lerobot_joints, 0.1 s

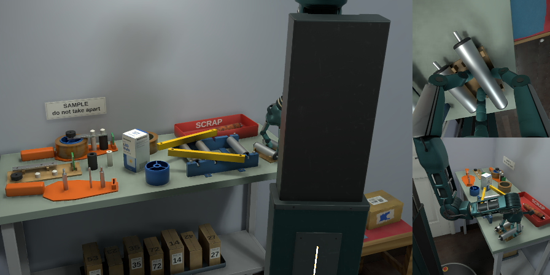R joints 6 2 109 38 -94 117, 414 34 29, 1 1 -100, -42 -91 -1, 37, tips 0 -25 152, 25 14 156, -24 14 154. Torso joints 823. Base. Camera -1199 275 743, 92 1 -39, 2 -100 1
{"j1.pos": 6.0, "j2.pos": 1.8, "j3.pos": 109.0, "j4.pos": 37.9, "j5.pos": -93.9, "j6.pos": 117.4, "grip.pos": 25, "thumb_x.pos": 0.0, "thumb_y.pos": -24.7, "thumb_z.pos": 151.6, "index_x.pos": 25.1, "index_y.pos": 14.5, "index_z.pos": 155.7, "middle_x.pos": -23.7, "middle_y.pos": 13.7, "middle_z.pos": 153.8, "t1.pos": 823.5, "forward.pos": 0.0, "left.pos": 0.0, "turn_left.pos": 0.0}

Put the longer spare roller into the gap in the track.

{"j1.pos": 6.0, "j2.pos": 1.9, "j3.pos": 109.6, "j4.pos": 38.0, "j5.pos": -94.4, "j6.pos": 117.8, "grip.pos": 15, "thumb_x.pos": 0.0, "thumb_y.pos": -25.7, "thumb_z.pos": 152.6, "index_x.pos": 10.4, "index_y.pos": 6.7, "index_z.pos": 150.6, "middle_x.pos": -20.4, "middle_y.pos": 13.1, "middle_z.pos": 153.0, "t1.pos": 823.4, "forward.pos": 0.0, "left.pos": 0.0, "turn_left.pos": 0.0}
